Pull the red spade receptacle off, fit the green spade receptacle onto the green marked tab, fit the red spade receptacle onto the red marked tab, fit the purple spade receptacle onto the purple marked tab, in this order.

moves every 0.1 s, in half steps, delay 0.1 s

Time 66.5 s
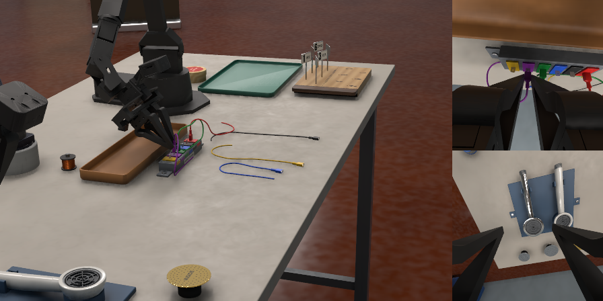C520 R424592445499600500546500589066 L473630593567571480528501596009

hold
hold
L496480495494500501490
hold
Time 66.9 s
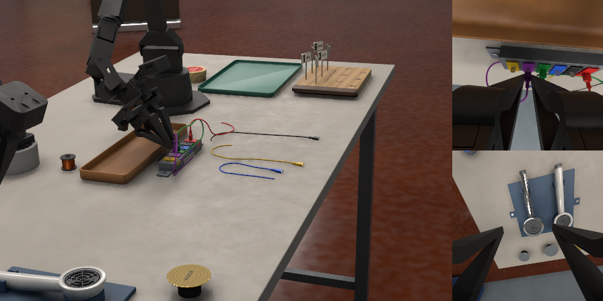C520 R424592445499600500546500589066 L473630593567571480528501596009

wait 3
L500502504500500500500
L503522514504500500500
L503530518507500500500
L503534521509498501500
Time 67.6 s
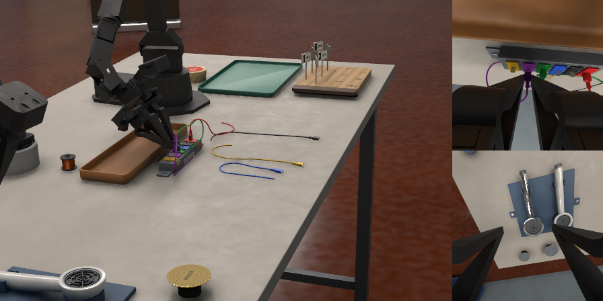C520 R424592445499600500546500589066 L473630593567571479528501596008

L502536523
L502534523510496504500
hold
hold
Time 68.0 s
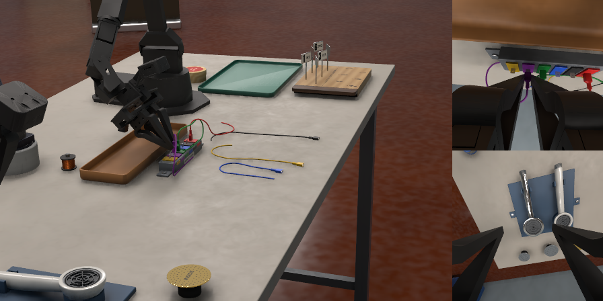C520 R424592445499600500546500589066 L473630593568571479529501596008

L504512509503498502500
L504494498497500501510
L505490496496500500506
L505488496
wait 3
